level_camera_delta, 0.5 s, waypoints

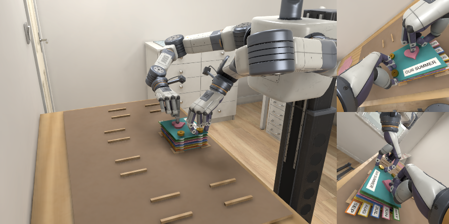R 22 442 976, 17 86 -48, 29 -51 -81, 0, tips 21 44 81, 17 49 125, 6 43 75, -10 40 66, -22 39 60. L 100 444 912, -1 100 1, 86 0 52, 29, tips 10 -25 124, 24 -69 125, 7 -69 125, -10 -40 66, -21 -39 60. Base. Camera 518, -1 39 92, 100 2 0

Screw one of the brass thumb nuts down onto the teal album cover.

R500503500500500500500t501500500i499506501m500500500r500500500l500500500 L500500502499422499475t506486497i499506499m500505498r500500497l501500497 B500500500
